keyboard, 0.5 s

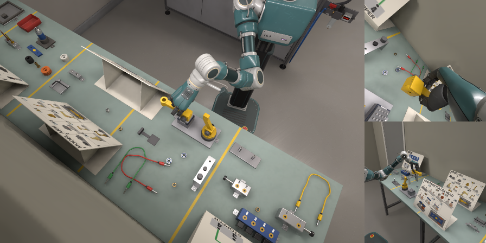R -7 804 462, -26 95 16, -57 -1 -82, 17, tips 14 30 124, 23 61 126, 6 62 125, -10 43 56, -22 42 51. Base. Camera 1076, 0 89 45, 100 0 0

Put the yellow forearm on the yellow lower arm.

> d75 f17 w31 x14 thumb 1 0 0 middle -1 -1 -1
